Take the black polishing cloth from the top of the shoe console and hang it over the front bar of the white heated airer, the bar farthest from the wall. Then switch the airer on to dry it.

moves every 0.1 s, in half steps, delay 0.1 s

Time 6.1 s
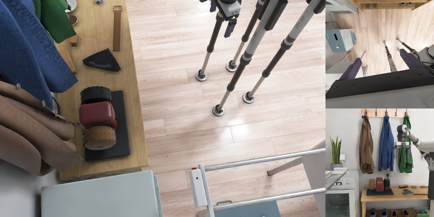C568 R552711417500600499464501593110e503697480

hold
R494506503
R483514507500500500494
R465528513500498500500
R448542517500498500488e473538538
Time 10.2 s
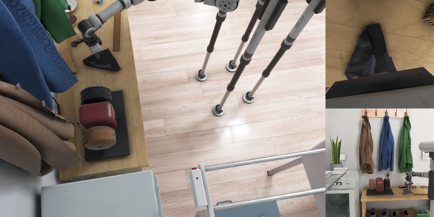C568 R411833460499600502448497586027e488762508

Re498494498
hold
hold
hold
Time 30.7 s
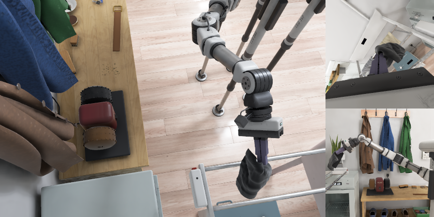C568 R570700288513551415422558523001e538716412

hold
hold
hold
hold
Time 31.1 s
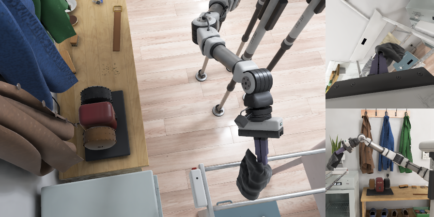C568 R570700288512551415422558523001e538716412

hold
hold
hold
hold
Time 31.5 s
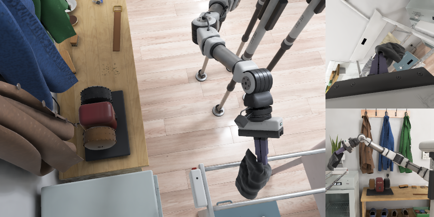C568 R570700288512551415422558523001e538716412

hold
hold
hold
hold
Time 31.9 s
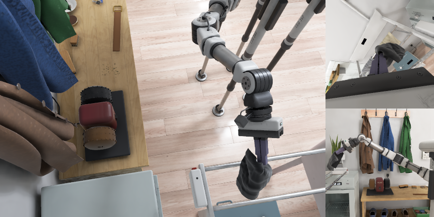C568 R570700288512551415422558523001e538716412

hold
hold
R500502500
R500514504
R497532506
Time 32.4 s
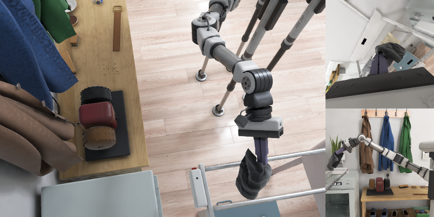C568 R570700288512551415422558523001e538716413

R497556510
R499572516
R498578524
R495574530
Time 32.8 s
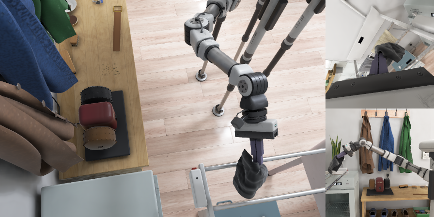C568 R569710289512550414422558523001e530720415

R495562538
R494552546
R492548547
R492550545e455530530
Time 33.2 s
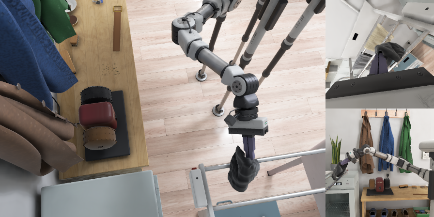C568 R568723297512550414422558523001e519726421

R495552534
R498552522
R499552510
R500552502
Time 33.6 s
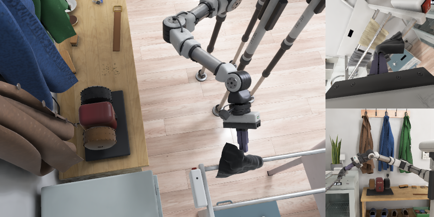C568 R567734304512550414422558523001e512732426

R498554498
R500554498
R502554500
R502554500
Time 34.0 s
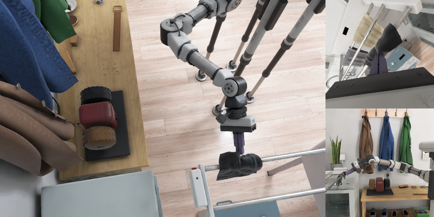C568 R567745304512550414422558523001e509737426

R500552500
R498552498
R500546498
R500540500
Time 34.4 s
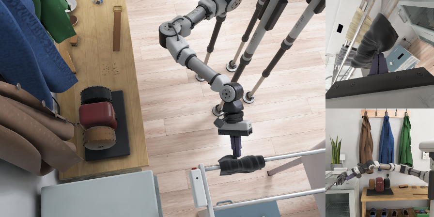C568 R567755304512550414421558523001e508743427

R500522500
hold
hold
hold
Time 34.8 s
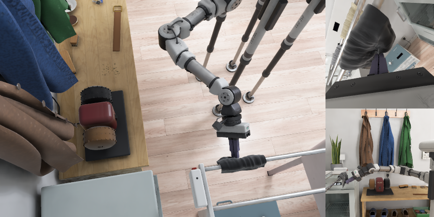C568 R567761304512550414421558523001e508746427

hold
hold
R500502500500500500525
hold
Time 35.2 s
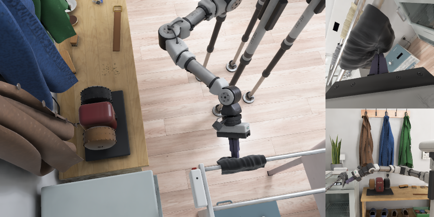C568 R567761304512550415421558523001e508746427

hold
hold
hold
hold
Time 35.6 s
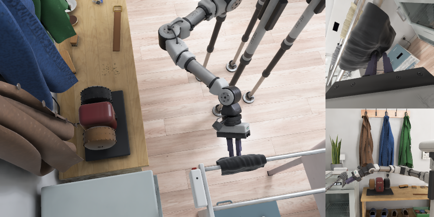C568 R567761304512550415421558523025e508746427

hold
hold
R497500514
R495500530
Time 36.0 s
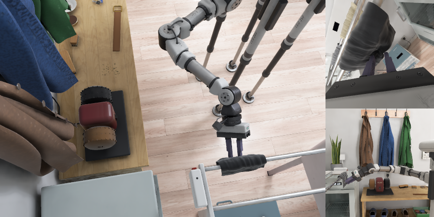C568 R567761304512550415421558523026e508746427

R490500547
R485498555500500498497e468510539
R476492544501504494500
R469488527501508488494
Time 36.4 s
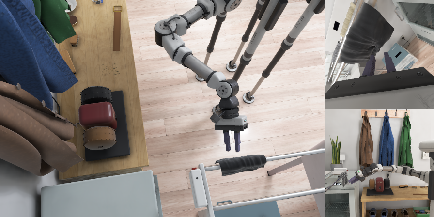C568 R565761312512550414422558523026e503746433

R463486507504512478500
R458484496505516470495
R453480488505518466500
R447478483505518466496
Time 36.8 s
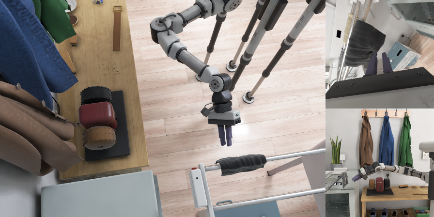C568 R558758315513550414433568530015e499749437

R445476481505518468500
R445476481505520468497
R445476481505520466500
R445476483505518466500
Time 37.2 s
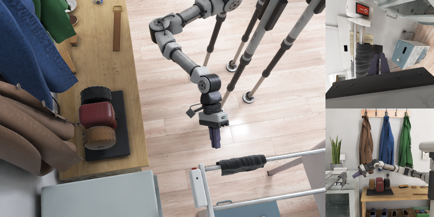C568 R547754312513550414455580540006e499751438

R449480483505518468500
R457484484505518468493
R466486481504516472500
R466488479504514478500
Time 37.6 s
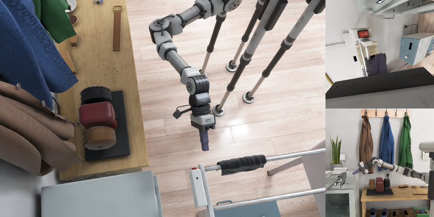C568 R537749308514550414480586547000e499752438

R462488471501508488500
R457490462
R463494461
R475498468500500500500
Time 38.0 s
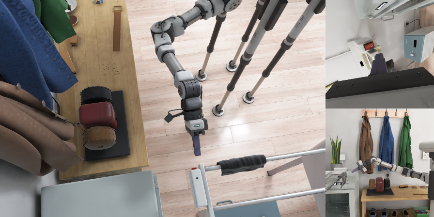C568 R529747303514550414492587549000e501752435

R490498481
hold
hold
hold
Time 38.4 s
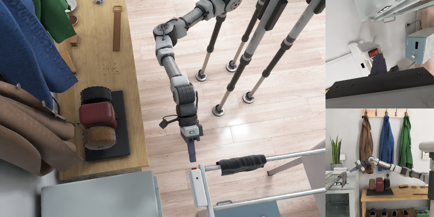C568 R526747298514550414492587549000e503751432

hold
hold
hold
hold
R500500496
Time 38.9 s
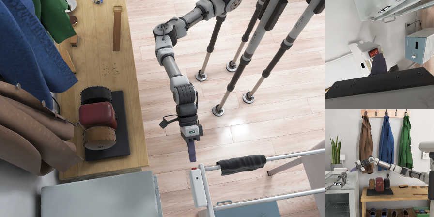C568 R526747298514550414492587549000e503751432

R499498492
R499496488
R499494488
R501494490
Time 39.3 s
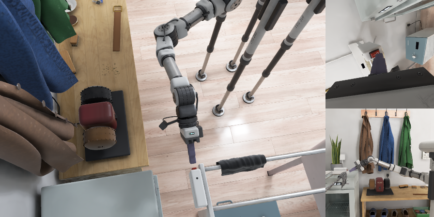C568 R526746297514550414492587549000e504750431

R501494490
R499496488
R499496488
R499496488
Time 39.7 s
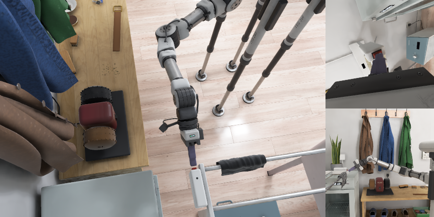C568 R526745294514550414492587549000e506749429

R503496490
R503496490
R503496488
R503496486
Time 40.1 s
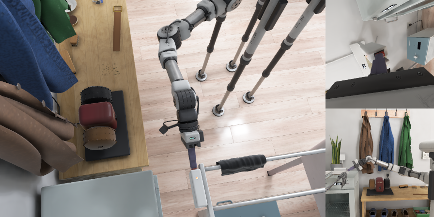C568 R526744293514550415492587549000e508748427

R503496484
R504494480
R504492476
R500502498500500500500
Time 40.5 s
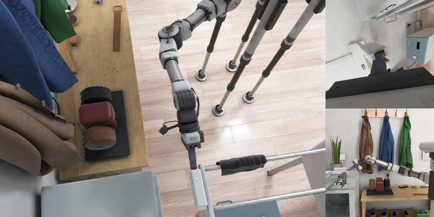C568 R526744292514552415492586551000e509747426

R500500498496500500500
hold
hold
hold
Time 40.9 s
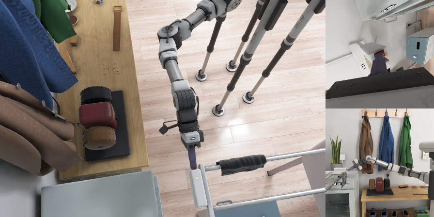C568 R526744293514551415492586550000e508747426

hold
R499502516498502500500
R494502540498502500540
R488502567498500500540
R484496585500500500540
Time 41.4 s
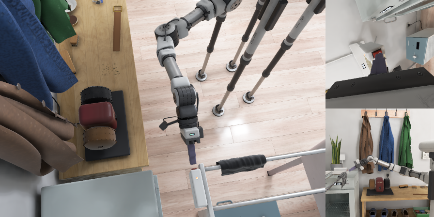C568 R525745298513550414492587549000e505748430

R484492593500500500540
R486488591500500500540
R489488577502498500540
R493490560502498500540e478508544
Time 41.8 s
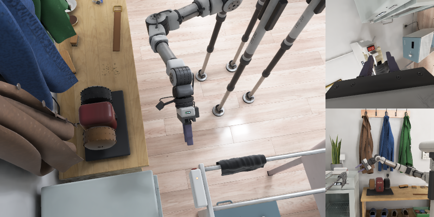C568 R522743316513549414492587549044e495751445

R495494534502500500540
R497500512500500500540
R500500500500500500530
hold
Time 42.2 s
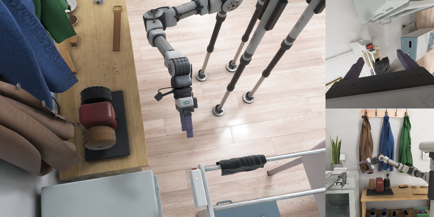C568 R521742322513550414492587549101e492752451

hold
hold
R500500500
hold
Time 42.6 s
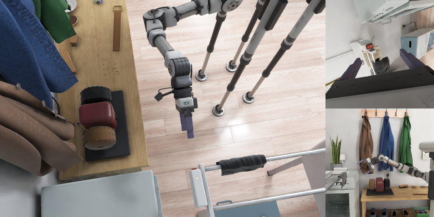C568 R522742321513550414492587549110e492752451

hold
hold
hold
hold
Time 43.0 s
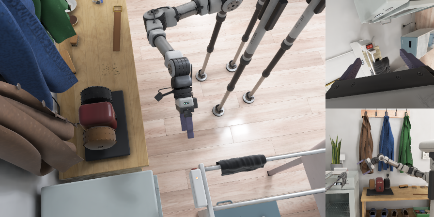C568 R522742321513550414492587549110e492752451

done
